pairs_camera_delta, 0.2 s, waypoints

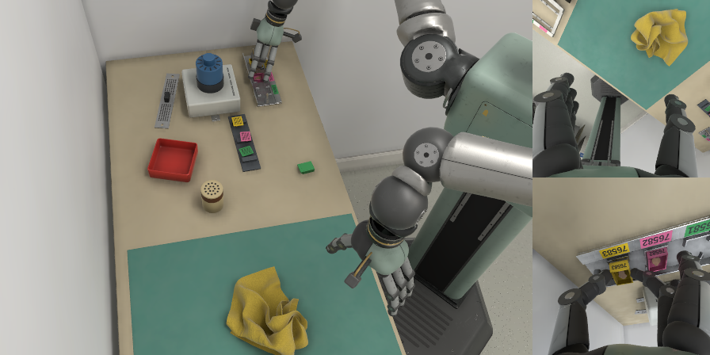R -26 -364 1573, -33 60 73, 3 78 -62, 25, tips 0 -22 145, 23 83 143, 0 20 146, -23 83 143. L 177 170 905, -4 58 81, -74 -56 37, 126, tips 0 76 145, 23 -74 147, 0 -74 147, -23 -74 147. Base. Camera 1101, 4 -58 -81

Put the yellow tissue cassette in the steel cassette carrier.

R: position x=+0 y=+1 z=+2 rotation rx=+0.0 ry=-0.2 rz=-0.4 grip=-15 thumb thumb_x=+0 thumb_y=+4 thumb_z=-1 index index_x=+0 index_y=+1 index_z=+0 middle middle_x=+0 middle_y=-7 middle_z=-2 ring ring_x=+0 ring_y=+0 ring_z=+0 | L: position x=+0 y=+0 z=+0 | base forward=+0 left=+0 turn_left=+0.0
